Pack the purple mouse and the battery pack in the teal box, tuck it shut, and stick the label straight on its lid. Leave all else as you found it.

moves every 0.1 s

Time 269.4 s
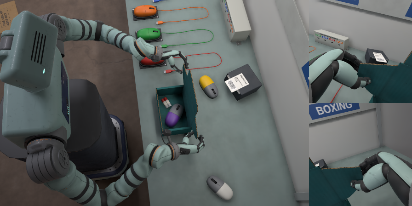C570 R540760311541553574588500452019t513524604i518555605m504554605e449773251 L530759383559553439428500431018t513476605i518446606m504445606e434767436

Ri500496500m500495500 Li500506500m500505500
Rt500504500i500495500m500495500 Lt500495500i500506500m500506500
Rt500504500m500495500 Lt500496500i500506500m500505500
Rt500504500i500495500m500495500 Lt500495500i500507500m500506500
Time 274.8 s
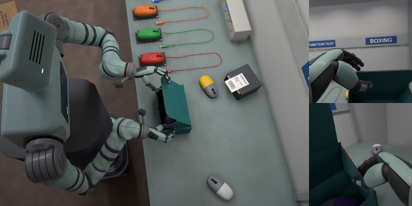C570 R517771322567552553562500422002t514531604i518546605m504544605e429784268 L506738351567553448426550455040t512487604i518434605m503435606e444767424

L483512479505506497500e498502499
L483516490506508497500e495498514
L486519495508509497500e494494521
L489521497509509496500m501503499e494489526
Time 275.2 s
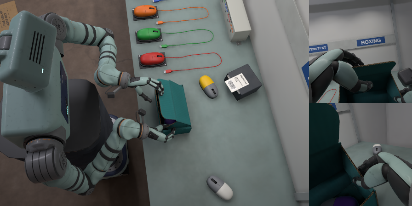C570 R517772322567552553562499422002t513531604i518546605m504544605e429784268 L500744345564555446424557468042t512487604i518434605m503431606e443767427

L492525499508510496500e495485529
L497527501508510497500m500506499
L502527503509510497500
L507526504508510497500m499507499
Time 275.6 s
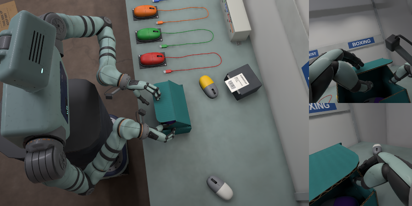C570 R517772322567552553562499422002t513531604i517546605m504544604e429784268 L498755346560558445426566487042t512487604i518434605m504432605e441760439

L510522504507509497500
L507513503505506498500e504487511
R500505500500498501500 L503505501502502500500m499504500e504493505
L501501500
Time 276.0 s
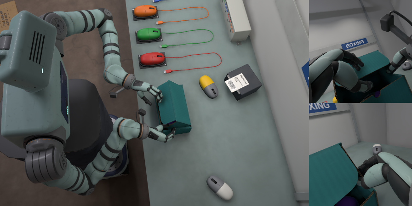C570 R517772322567552553563499422002t513531604i517546605m504544604e429784268 L500762347558559444428569499040t513487604i518434605m504436604e442755444

hold
hold
R500503501t500508498i500495499m500498500 L499501499499498501500t500498500i500502500m500501501
R500502501t500503500i500498500m500499500 L497502499499497501500t500496500i500503500
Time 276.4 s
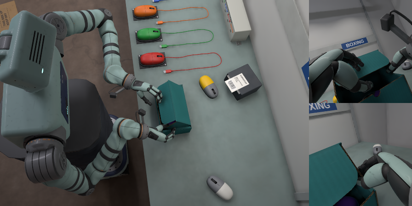C570 R517772322567552553563499422002t513531604i518546605m504544605e429784268 L500762347558559444427569498039t513487604i518435605m503437605e442756443

R500500500t500499500i500501500m500501500 L497501499t501491499i499505499m500502500
R498498500t500499500 L499500499500499501500t501489498i499507499m500503499
R482497498t500499500i500502500m500502500e489500493 Lt500502500i500499500m500499500
R467496492500498501500t500498500i500502500m500503500e477499484
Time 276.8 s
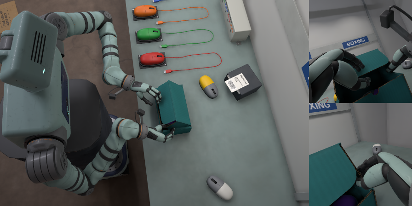C570 R514771321566553553563500423006t513529604i518549605m504546605e427784267 L499763347558560445427568496027t513479603i517440605m504438605e441757442

R472493477499494500500t500497500i500503500m500504500
R488489465497490500500i500503499m500505500 Lm499497501
R510480469496487500500i500503500m500505501e517484454
R528471481496485500500t500499500m500504500e541480462
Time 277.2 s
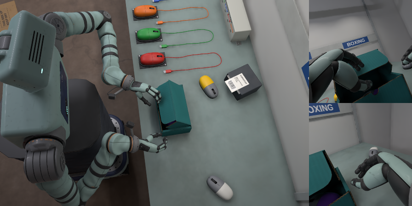C570 R509766310558555560573497432013t513526605i518552605m504551605e424780251 L499762347558560445427568496036t513485604i518436605m503436605e441757442

R538466492496485499500e553478474
R541465501496485499500t500499500i500501500e556476484
R541469513496485500500e556474494
R538475523497485500500e553474502
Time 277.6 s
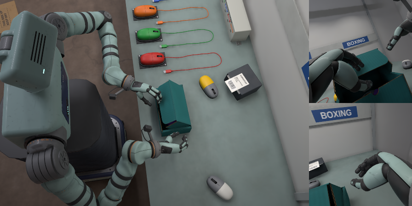C570 R526753311543559568587493451015t513526604i518553605m504553605e448769243 L499762347558560445427568496036t513485604i518436605m503436605e441757442

R529484535496486499500e545480512
R518493545496486499500
R502499551497486499500
R488505551497488500500 Lm501500500
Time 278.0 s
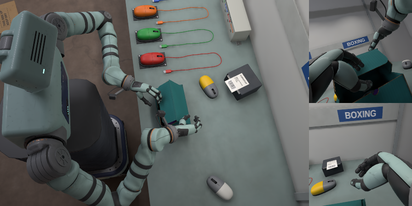C570 R535749328529563572595490471015t513525604i518553605m504553605e464763250 L499762347558560445427568496037t513485604i518436605m503435605e441757442

R480509544498492500500 L500500500
R477511533499495500500 L501503501501501499500m500501500
R479510517e493509508 L500508501503503498500
R483509504500500500500e491507499 L499512500503504498500
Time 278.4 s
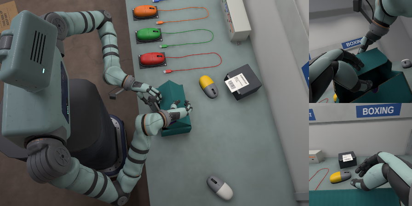C570 R526753343523564573597489479015t513526604i518553605m504553605e464767258 L499764347558560445428569499036t513485604i518436605m504437605e441757443

R487508499500501500500 L501513501503505498500
R489507498500501500500t499498500 L501513501504505498500m500498501
R490507499500501500500 L502512502504504498500
R490508499500501499500 L501511501503503499500m500496501
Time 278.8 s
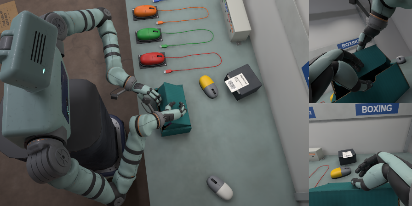C570 R521757342524565573597489477014t514527604i518553605m504553605e460769258 L500770347556561444430571507035t513485604i518436605m504439605e440755445

R490508499500499497500t498496500 L499510500m499496501
R491508499499498496500t498495501 L496508500500501500500m499495501e499501500
R491508499498499497500 L495506499
R492509499499499497500t498494501 L494502500500500500500m499495501
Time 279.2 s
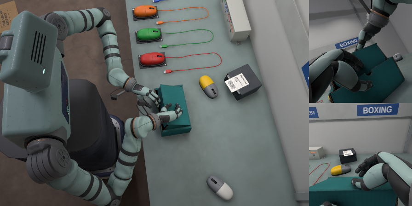C570 R518761342526565572597485479013t514528604i518553605m504553605e456771255 L498775347556562444431571510035t513485604i518436605m504438605e439756445

R492510499499498496500 L491491505500499500500m499494501
R492511499498498496500t497492501 L490480512500498501500
R493512499498498495500 L499473521499492502500
R494513500498498495500t496492501 L511472527499485503500m500499500e498492508
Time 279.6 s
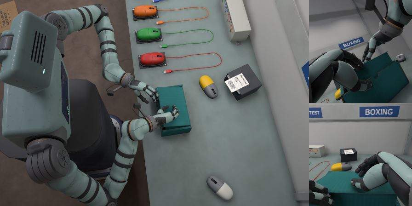C570 R515766341528564571596479482015t514526604i518553605m504553605e452773252 L496768353558562447429570505038t513485604i518436605m503434606e436754449

R494513500498498496500 L521474528499482503500m500501500e504495501
R496512499499498496500t497494501 L529477524499482504500m501503499e509500495
R497511499499498497500t497495501 L539485516499483504500e517505485
R498509499499499498500 L548492507499484503500e524506476
